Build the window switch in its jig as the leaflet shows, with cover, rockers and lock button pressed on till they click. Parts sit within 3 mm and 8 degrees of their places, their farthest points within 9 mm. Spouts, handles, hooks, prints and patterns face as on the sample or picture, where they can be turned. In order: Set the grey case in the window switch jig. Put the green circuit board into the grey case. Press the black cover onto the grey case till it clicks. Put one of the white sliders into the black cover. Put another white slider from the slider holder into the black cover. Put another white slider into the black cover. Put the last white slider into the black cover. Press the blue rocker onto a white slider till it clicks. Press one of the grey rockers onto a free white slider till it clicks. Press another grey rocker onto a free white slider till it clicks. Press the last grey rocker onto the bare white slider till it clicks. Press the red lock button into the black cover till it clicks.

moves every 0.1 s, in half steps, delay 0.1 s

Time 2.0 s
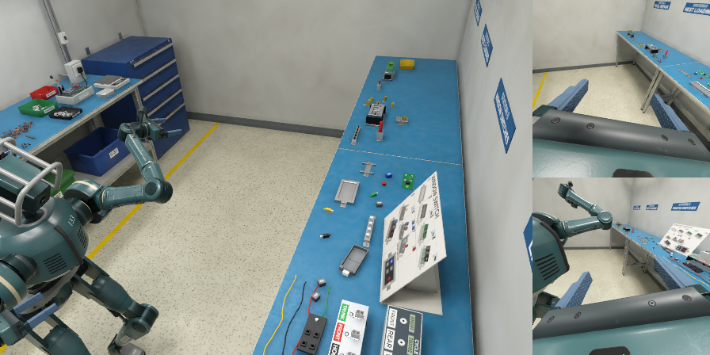C536 R334716416562507578576469443110e264778379 L385692623564529571571513431110e387708527

hold
R500496500 L500496500
R500486500e500486500 L500486500e500486500
R500472500e500472502 L500472500e500470500
R500460500e500460500 L500460500e500460500
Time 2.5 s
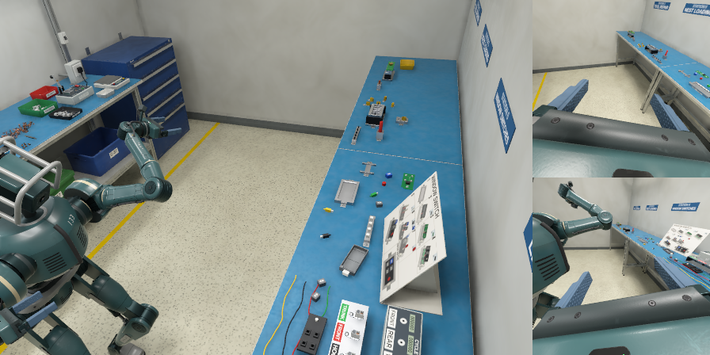C536 R334713416562507578576469443110e264774378 L385689623564529571571513431110e387705527

R500450500e501452492 L500450500e500454502
R500450500e503452492 L500450500e500454502
R500456500e500458498 L500458500e500458500
R500460500e500460502 L500462500e500460500
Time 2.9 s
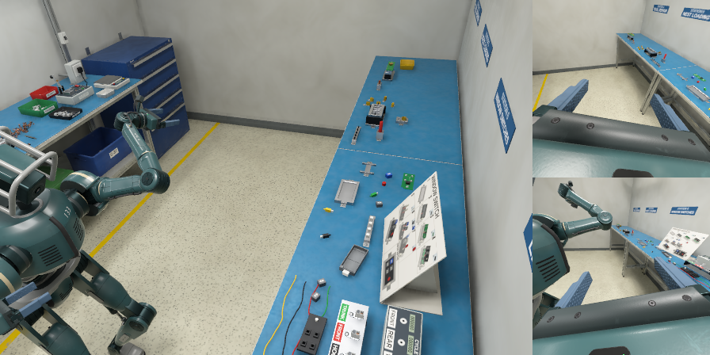C536 R334702416562507578576469443110e264764377 L385679623564529571571513431110e387695527

R500458500e500460500 L500458500e500458500
R500460500e500460500 L500458500e500460500
R500462500e500462502 L500462500e500462500
R500464500e499462504 L500464500e500462500
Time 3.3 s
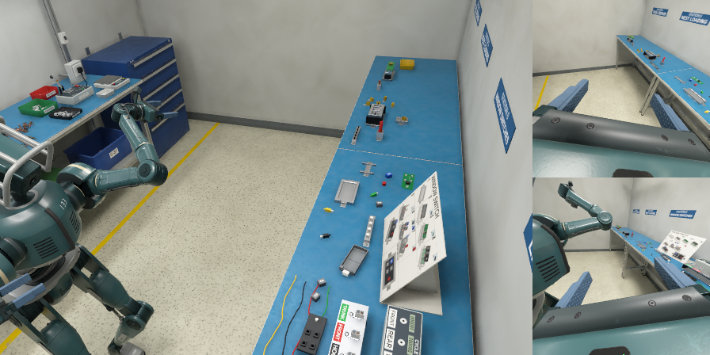C536 R334693416562507578576469443110e264755377 L385670623564529571571513431110e387686527

R500460500e500460502 L500460500e500460500
R500460500e500460500 L500458500e500458500
R500466500e497466506 L500466500e500464498
R500480500e496478510 L500480500e502476498
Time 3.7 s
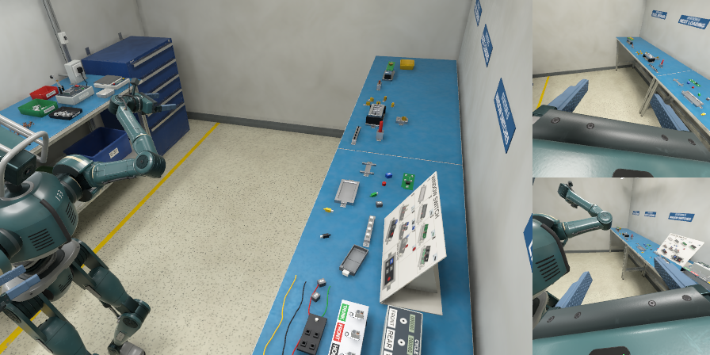C536 R334685416562507578576469443110e264747378 L385661623564529571571513431110e387677527

Le502492498
hold
hold
hold
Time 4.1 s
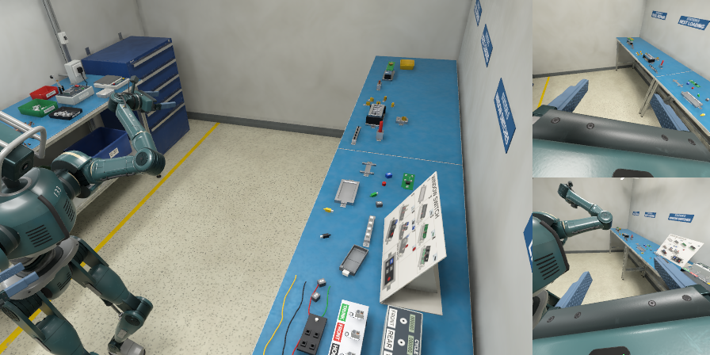C536 R334684416562507578576469443110e264746379 L385660623564529571571513431110e387676527

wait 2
L500500500 B501501500
B502503500
B503506499
B504508499
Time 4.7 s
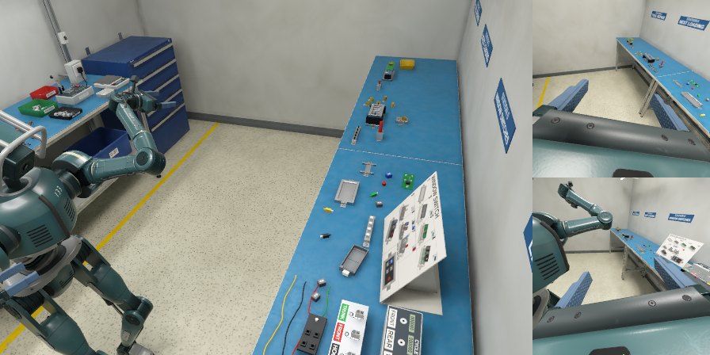C536 R335684417562507578576469443110e265746380 L386660624564529571571513431110e388676528

B506509499
B507511499
B508513499
B509515499
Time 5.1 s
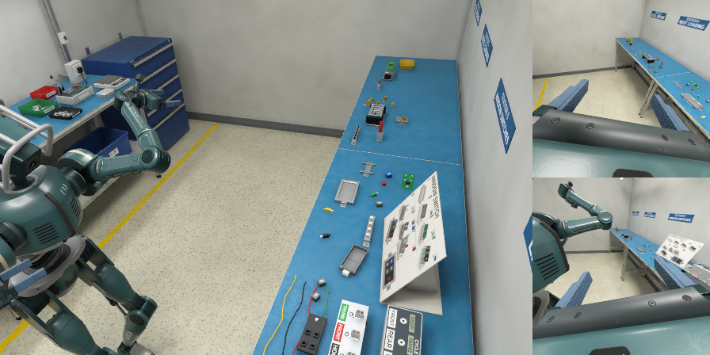C536 R339684420562507578576469443110e269746383 L391660627564529571571513430110e393676531

B510516498
B511518498
B512520498
B513521498
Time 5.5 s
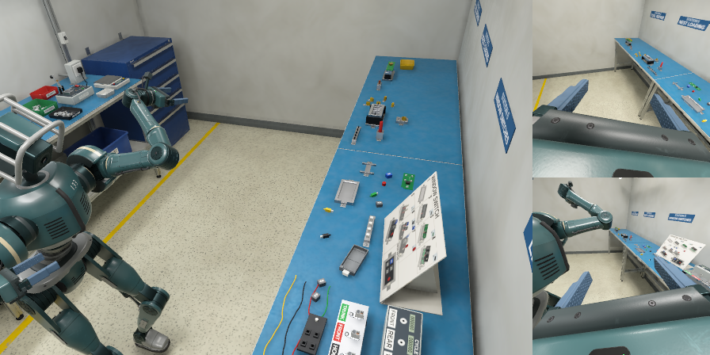C536 R346684426563507578575469442110e275746389 L398660632565529570570513430110e400676536

B514523498
B515525497
B516526497
B517527497
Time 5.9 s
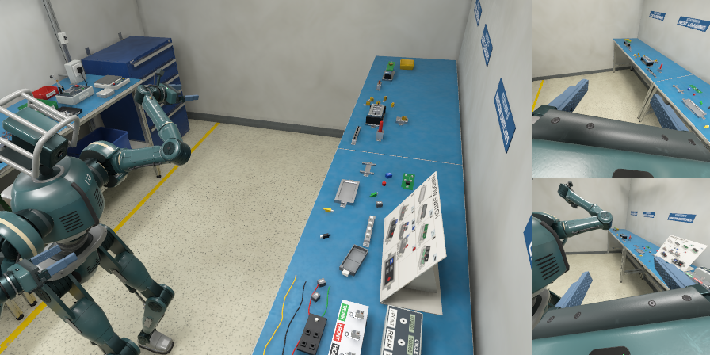C536 R356684433563507577575469442110e284746397 L409660639565529570570513429110e410676543

B517529497
B518531497
B519532497
B520532497
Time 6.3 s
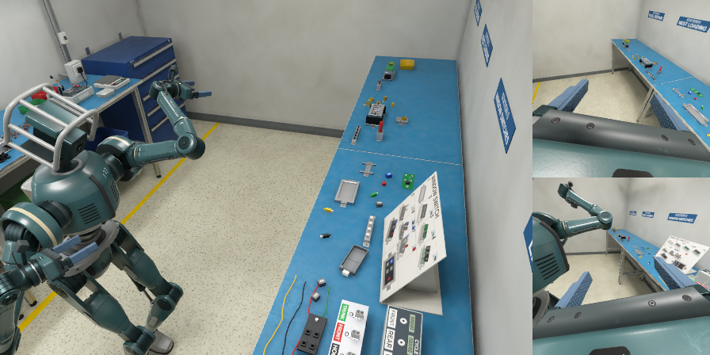C536 R367684443564507577574469441110e295746407 L423660648566529569569513429110e423676552

B521533497
B521535497
B522536496
B522537496
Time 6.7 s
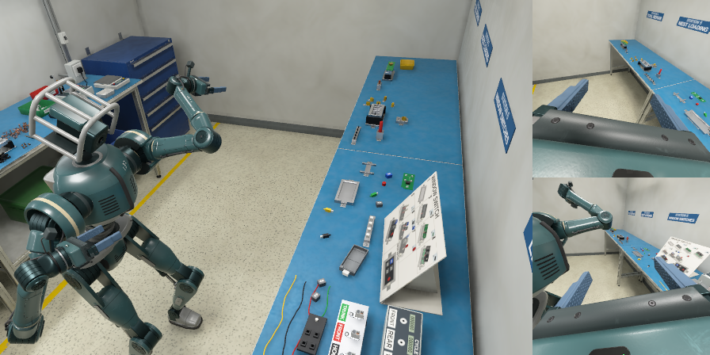C536 R381684453565507576574469440110e309746418 L438660658567529569568513428110e437676562

B523537496
B523538496
B523538496
B523539496
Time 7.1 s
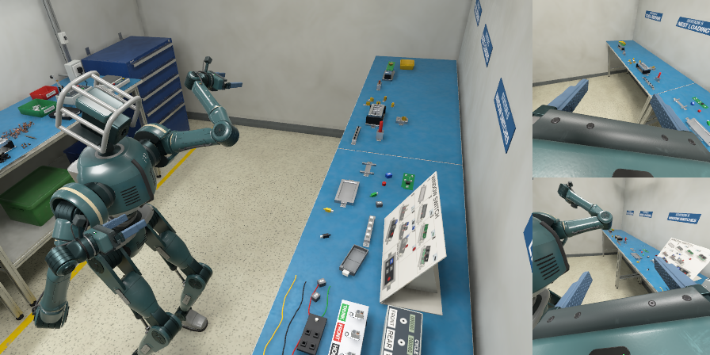C536 R395684464566507575573469439110e323746430 L456660668567529568567513427110e453676572

B524539496
B525540496
B525540496
B524540496
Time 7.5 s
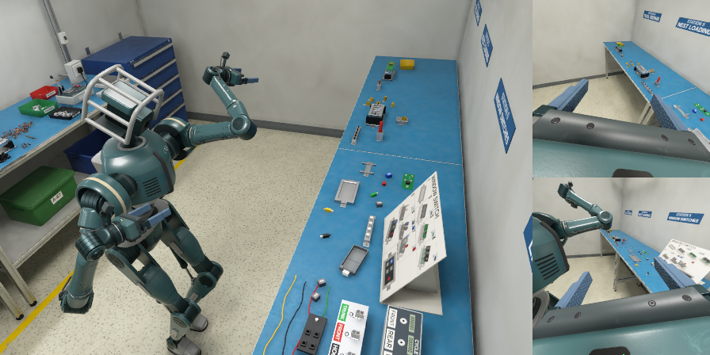C536 R411684475567507574572469438110e338746442 L474660679568529567567513426110e470676583

B524540496
B524540496
B524540496
B524540496
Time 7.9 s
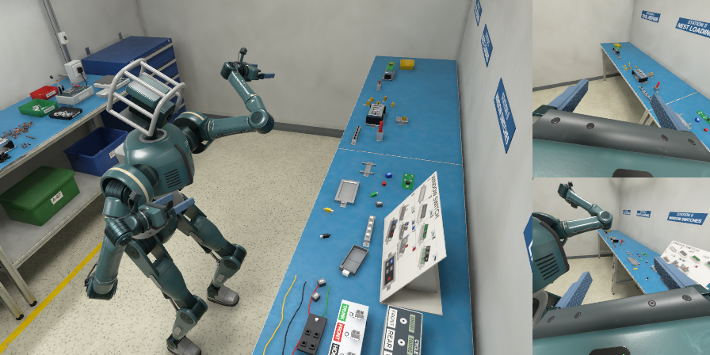C536 R427684487567507573571469437110e354746455 L492660689569529566566513426110e488676594

B524539496
B524538496
B524538496
B523538496
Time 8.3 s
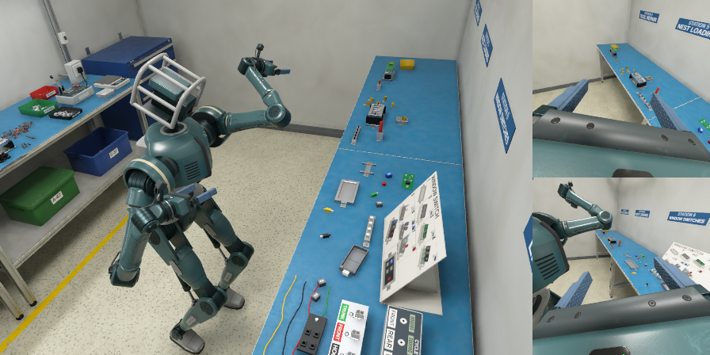C536 R443684498568507573571469437110e369746467 L511660699570529565565513425110e505676604

B522537496
B522536497
B522536497
B521535497
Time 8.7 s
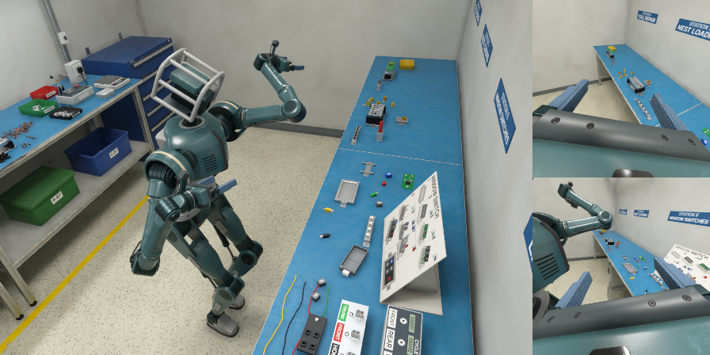C536 R457684508569507572570469436110e383746477 L528660709571529565564513424110e521676613

B520533496
B520532496
B519531497
B518530497
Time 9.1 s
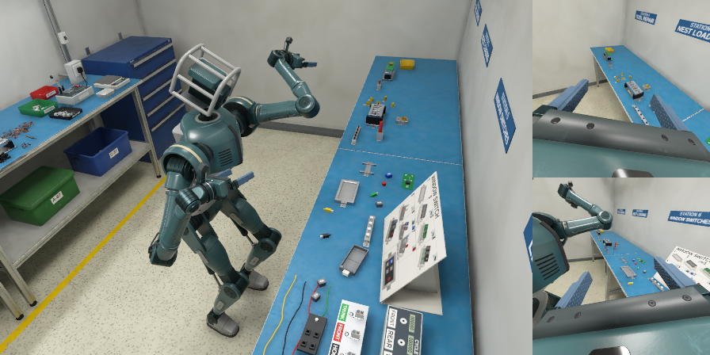C536 R471684517570507571569469435110e396746487 L543660717571529564563513423110e535676621

B517529497
B517527497
B516526498
B515524498
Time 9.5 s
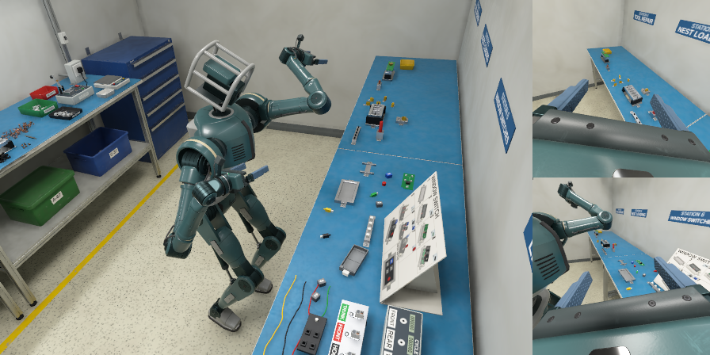C536 R482684524571507571569469435110e407746495 L556660723572529563562513423110e547676628

B514523498
B513521498
B511519498
B510518498
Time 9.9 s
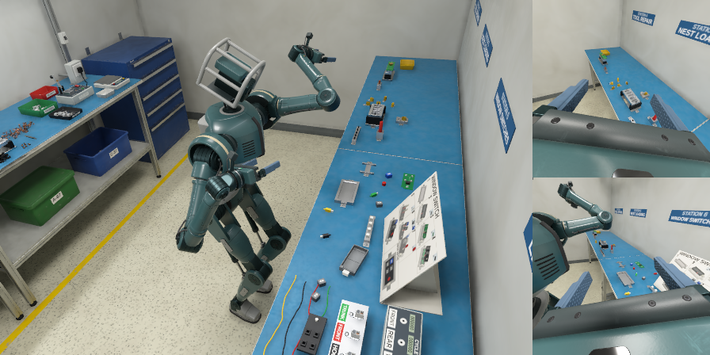C536 R491684530571507570568469434110e416746501 L566661729572529563562513423110e557676633

B510516498
B509514498
B507512499
B506511499
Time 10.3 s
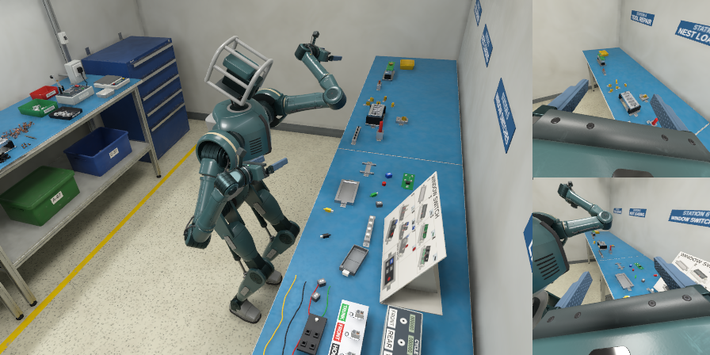C536 R497684533571507570568469434110e422746505 L573660732573529562562513422110e563676637

B505509499
B504507499
B503504500
B502502500
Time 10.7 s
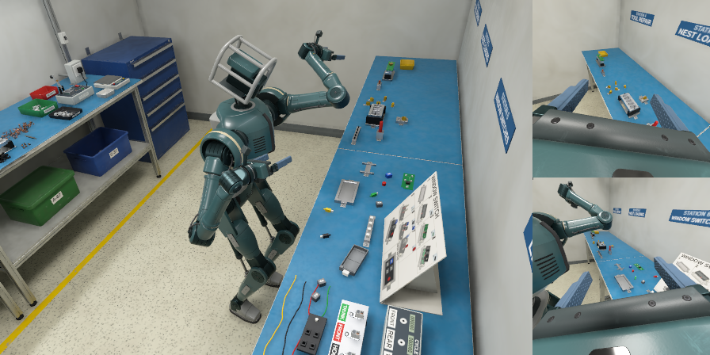C536 R500684535571507570568469434110e425745507 L576660734573529562561513422110e566676639

hold
hold
hold
R500500500500500500462 L494504497501486506460
L491506494504470511460
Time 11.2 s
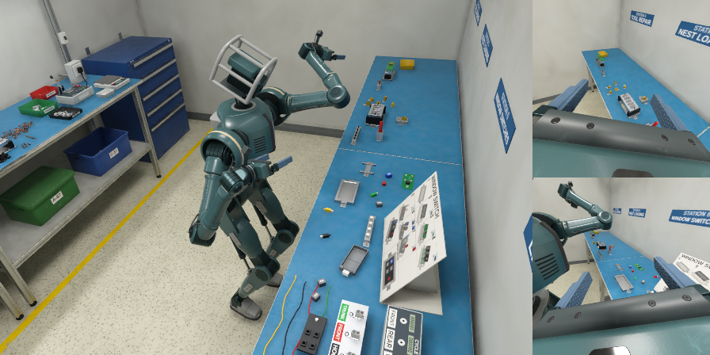C536 R500684535571507570568469434108e425745507 L576661734572530563562513423110e566678637

L492504489508466511460
L492502485511466510460
L495502481515466508460
L500500478517468507460
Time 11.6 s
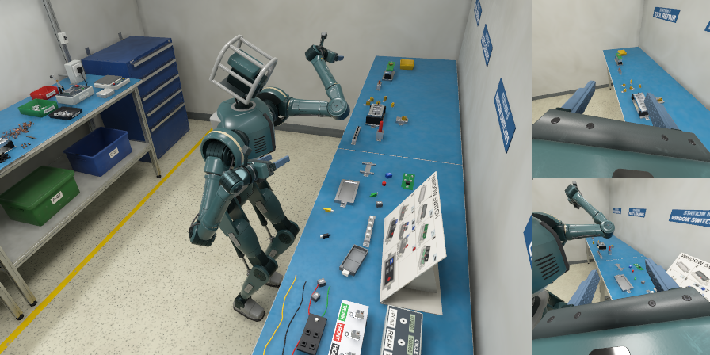C536 R500684535571507570568469434072e425745507 L574662731551530581578524443078e565695631

L502500474519470505460
L502500472521470505460
L504502472524472504466
L507502471524474504500
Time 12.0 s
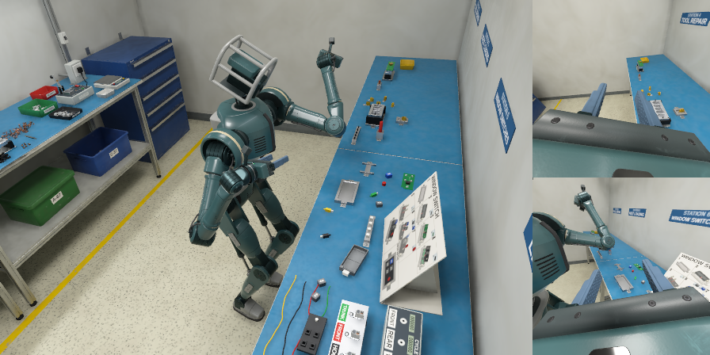C536 R500684535571507570568469434072e425745507 L575662725529517594588534467042e561714628

L509504471526474504500
L506506473528474504500
L506506477528474504500
R502502498 L505508479526474502500
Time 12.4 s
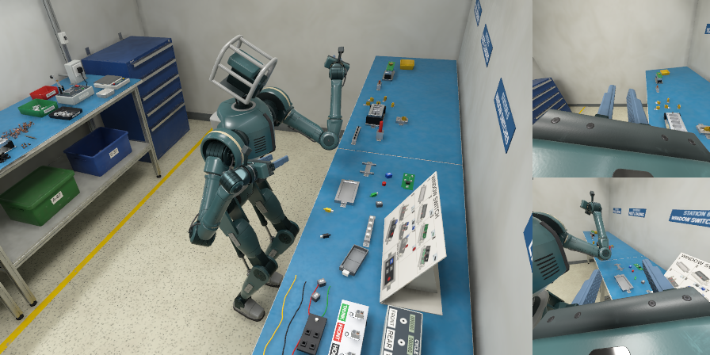C536 R500684535571507570568469434072e425745507 L576663719509498600591541492021e555731632

R519516485497500506500 L503508480526474502500
R539530470496500512500 L503506482526474504500
R553542462494498513500 L500504486526474504500
R558552457494498515500 L498504488526474504500
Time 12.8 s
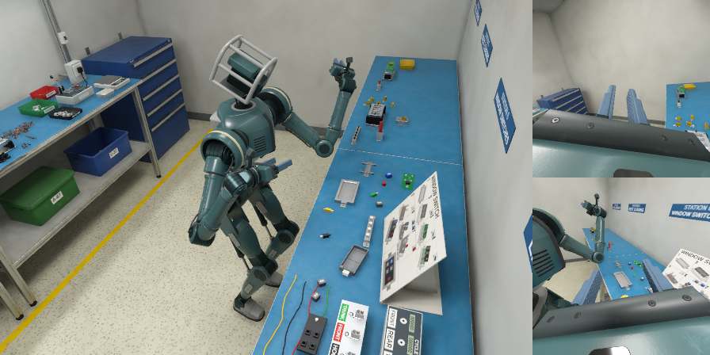C536 R506689531571513570570471435072e425743505 L577664715490478597589542519021e551743642

R560558455493500517500 L498502489524474504500
R558562455491500517500 L498500489524474504500
R556564454491498517500 L495498491524472504500
R556566456491500519500 L495498491524472502500
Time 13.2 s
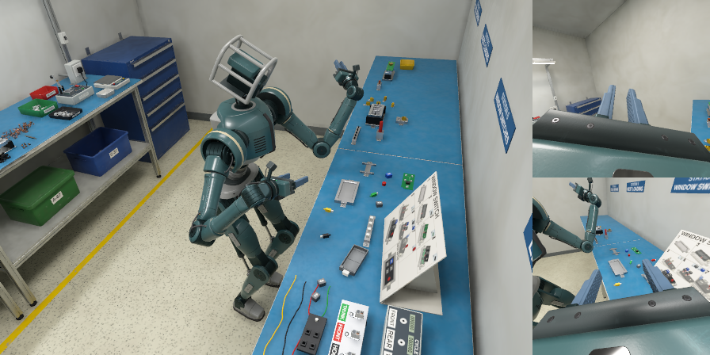C536 R518702521567525570574477437072e429737500 L576665712472460587581538544021e550748654

R556566456491500519500 L496498489524472502500
R556568456491500517500 L494496489524472502500
R556568456491500517500 L494496489524472502500
R555568458491500517500 L494496487524472500500
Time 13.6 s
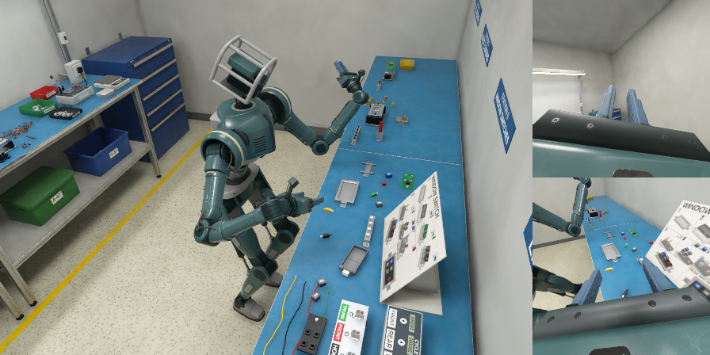C536 R530717511562539569578483439072e437734496 L575664710455444570569529567021e549750665

R553568458489500517500 L494496485524472500500
R553568458489498517500 L497496483524472500500
R553568458489500517500 L497498481524472500500
R553570460489500517500 L499498480524474500500
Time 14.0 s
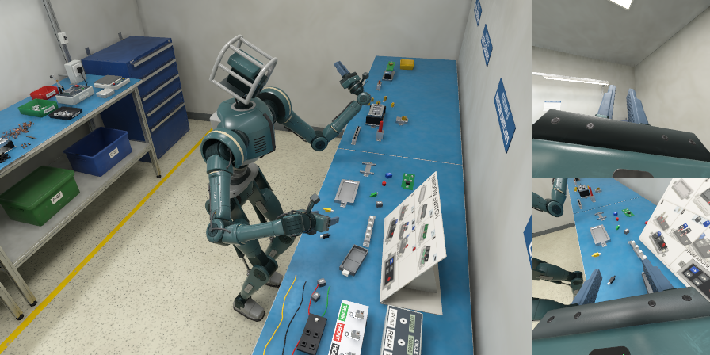C536 R542732502555551566580489442072e451732495 L574663706442433547552514584021e549749675

R551572460489500517500 L500498478524474500500
R549574459490500515500 L500500476526472500500
R547574461490500515500 L502504474526472500500
R544572465492500515500 L504504474525472498500
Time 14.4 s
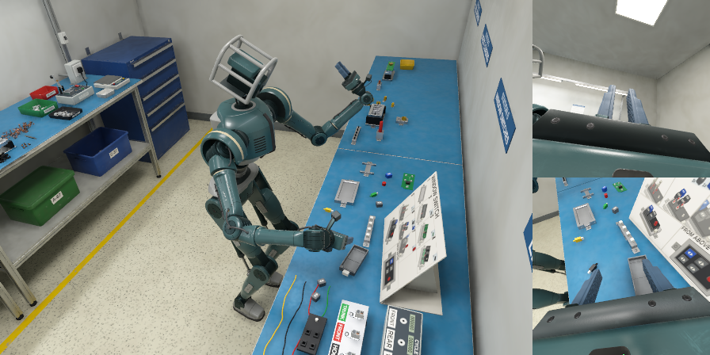C536 R553748493547562563582495443072e466729497 L574663701435426520533496594021e548747684

R537560469492500513500 L506506473525474498500
R528546476492500511500 L508508473524476500500
R514524486 L505506483514484500500
R505508497
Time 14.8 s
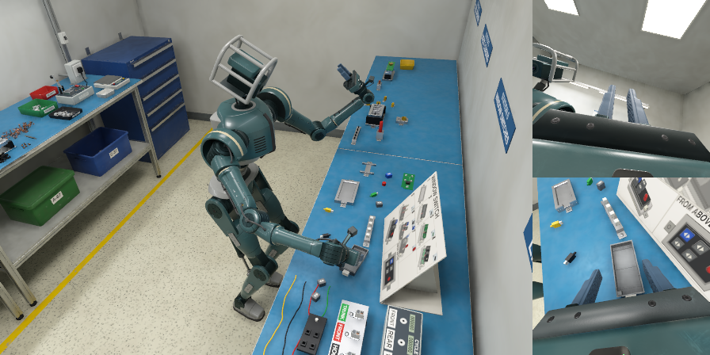C536 R560760487540569560583500444072e478723500 L575665696433426495515479597021e548745690

hold
L500498500
R502502502 L502500498502498500500
R508516513 L506506485512490500500
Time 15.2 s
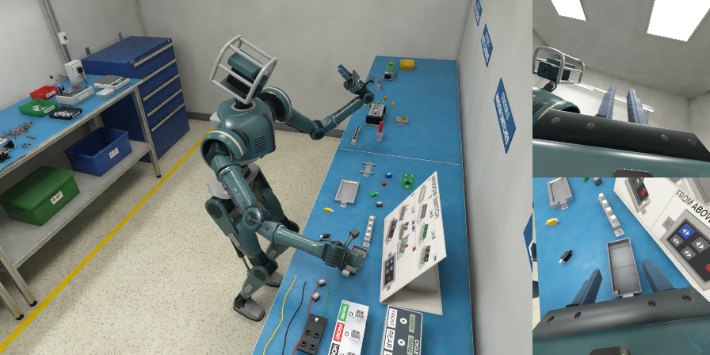C536 R560760487541569559582500443072e478724500 L575665695433426493514479597021e548744690

R516530527 L511512471522480500500
R516534527500500502500 L516518466526474500500
R513532520 L518522462527472498500
R508526511 L520526461527474498500
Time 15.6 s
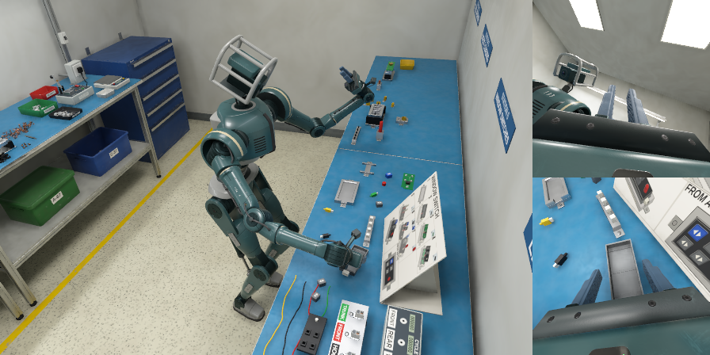C536 R563766491540570559582500443072e479727502 L578668689436429471499463593021e548742696

R505520507 L520526461524476500500
L512516476516484501500
hold
L500500500
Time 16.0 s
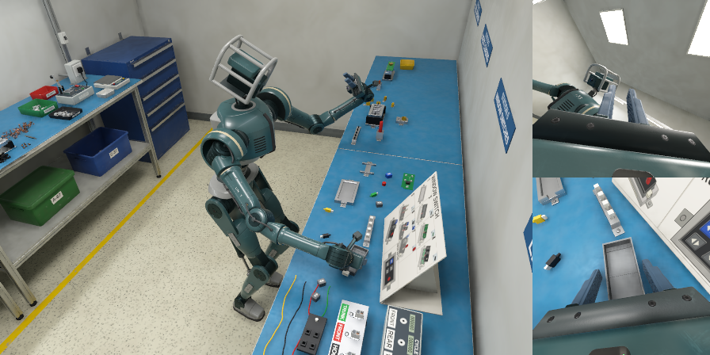C536 R564770493540570559582501443072e480728503 L581672683441435452486450585021e547741699

hold
R500500500500500500474 L503502496502498500500
L511516480511490498500
L520532461521480497500
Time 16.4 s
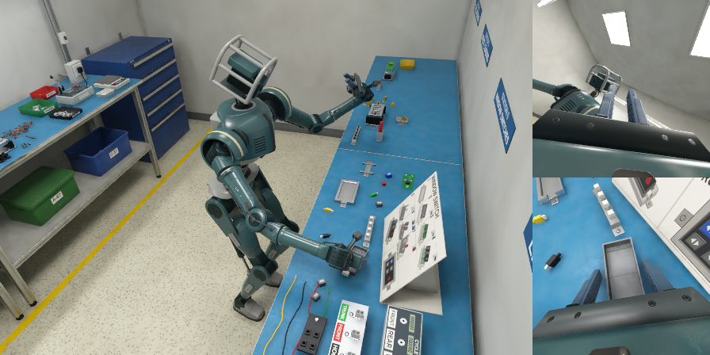C536 R564770493540570559582500443062e480728503 L582674681442437448483447583021e547740700

L526542451527476498500
L529546448529476498500
L531548446529474497500
R500496500 L533552445527474494500
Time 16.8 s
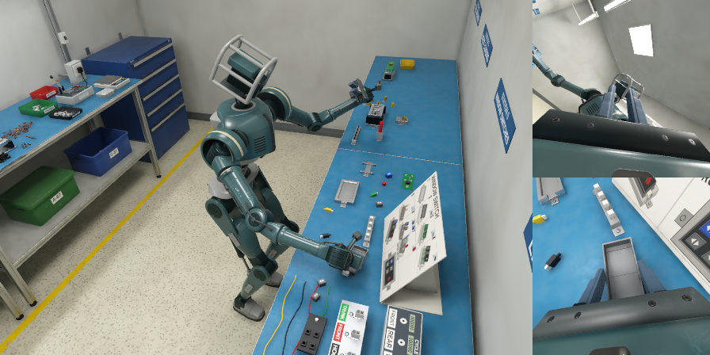C536 R564770493540570559582500443056e480728503 L588683669453451426468432566021e545739703

R500474500 L533558443527476494500
R499454504 L533560443529476495500
R502454529500498500500e486510498 L533560443530476493500
R505468556500496500500 L533562443528476492500
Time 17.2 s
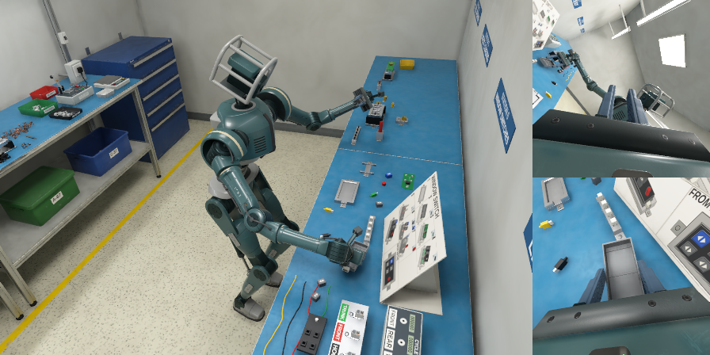C536 R564762495540570559583500444056e478728502 L595696656466471411454422543021e544739704

R505478570500494500500 L536564441528476492500
R505480572502494498500 L535564443528478490500
R505484570502494498500 L535562445528478490500
R505486570502494500500 L537562447528478490500
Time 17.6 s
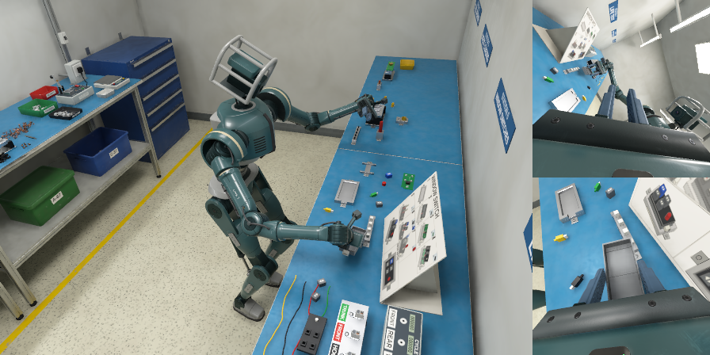C536 R565758510538570561585500447056e475733503 L603710643481493402443420517021e543740704

R505490572502494500500 L536560449528478490500
R504494574500494500500 L536558451528478488500
R506496574500494500500 L534556455530478489500
R507496572 L535554457530478489500
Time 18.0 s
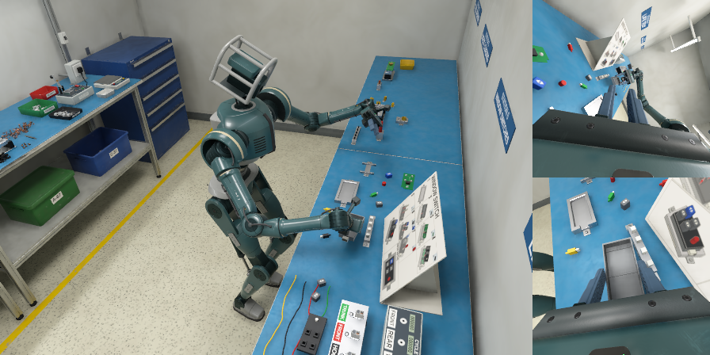C536 R567756526535570562587500451056e476736506 L611724632497515401436424490021e543740704

R505498572502496500500 L535550459528478488500
R505498572502494500500 L534548463528478488500
R507498572500494500500e516516525 L534546465530478491500
R505500572500494500500 L533542469530478491500
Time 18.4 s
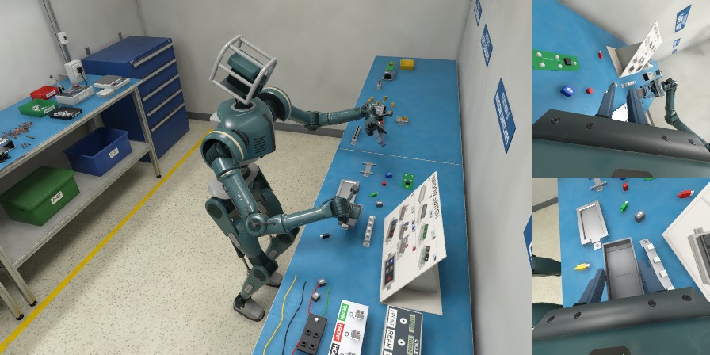C536 R568756542533570564589501454056e478739510 L618735624515536408433435463021e545739704

R505500572500494500500 L533540471530478493500
R505502572500494500500 L531538472530478493500
R507502572 L532536477530478493500
R505504572500496500500 L530536478529480495500
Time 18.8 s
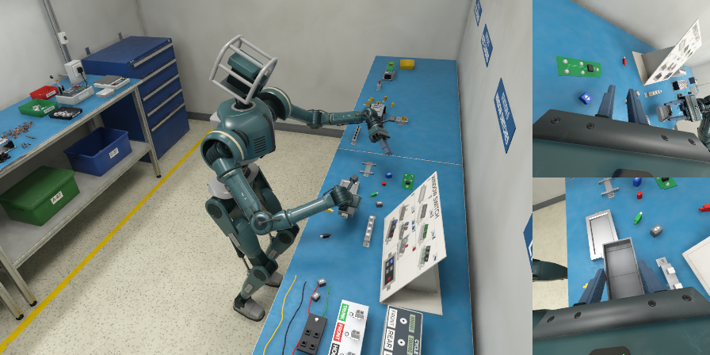C536 R570756558530570565590500457056e482741515 L625743617532554422438450440021e549736702

R505506572500494500500 L530536476529480497500
R505508572500494498500 L530536476529478497500
R505510570500494498500 L532534477531478495500
R505514568502494500500 L530534476532478493500
